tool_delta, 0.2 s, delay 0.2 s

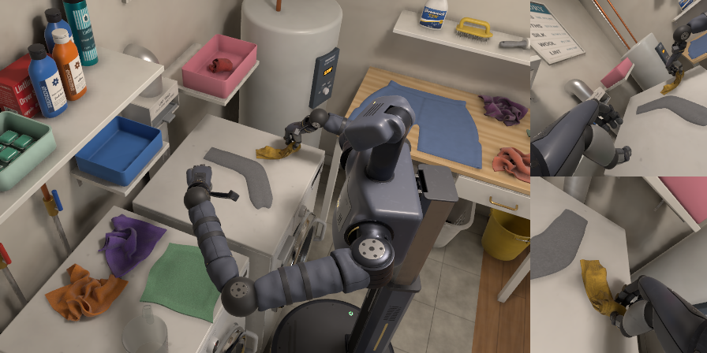R 189 1322 1494, 3 100 -2, -69 4 72, 8, tips 16 38 123, 21 60 124, 4 61 125, -12 56 121, -28 58 109. L -124 1132 1073, -2 90 43, 5 44 -90, 41, tips 15 -19 124, 21 -75 126, 4 -75 126, -13 -75 122, -28 -78 110. Base. Camera 2224, 4 71 70, 100 -6 0

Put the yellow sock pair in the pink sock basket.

R505512492522499485497t500502499i500499500m500500500r500500500l500500500 L500500500500500500501t500500500i500500500m500500500r500500500l500501500 B500500500
